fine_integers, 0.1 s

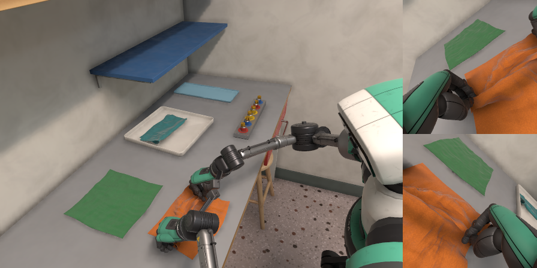R 585 -103 15, 0 1 -100, 100 1 0, 0, tips 11 53 115, 20 37 120, 3 60 124, -13 47 122, -28 84 110. L 583 90 28, 4 -11 -99, -100 8 -5, 0, tips 15 -52 119, 22 -59 125, 4 -56 125, -12 -52 122, -28 -54 109. Base. Camera 277 526 760, 35 -75 -56, -92 -40 -5
58520,-10331,1521,-22073,-22247,-25,0,1072,5316,11531,1970,3688,11987,327,6008,12421,-1259,4707,12175,-2771,8414,10997,58277,9027,2754,20965,-22692,1714,0,1455,-5202,11892,2197,-5867,12539,392,-5606,12464,-1229,-5202,12196,-2807,-5399,10941,0,0,0

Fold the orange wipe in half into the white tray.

58450,-10363,2076,-22070,-22224,-10,0,2095,7730,9801,1730,1995,10752,451,4631,11807,-1246,4651,12153,-2758,8383,11037,58305,9027,3209,20965,-22695,1719,0,2242,-8556,9248,1945,-3000,11006,466,-4184,11777,-1230,-5195,12197,-2793,-5479,10941,-7,-1,0
